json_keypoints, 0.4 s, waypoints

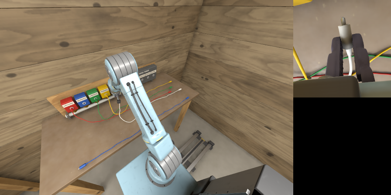R 650 -19 102, 43 0 -90, 0 -100 0, 13. Base. Camera 6 136 664, 58 -43 -69, -60 -80 0
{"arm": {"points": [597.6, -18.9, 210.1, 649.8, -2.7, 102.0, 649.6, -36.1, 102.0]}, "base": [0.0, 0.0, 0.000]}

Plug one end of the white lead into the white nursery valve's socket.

{"arm": {"points": [616.3, -31.6, 218.6, 668.4, -22.1, 110.5, 668.3, -42.1, 110.5]}, "base": [0.0, 0.1, 0.000]}
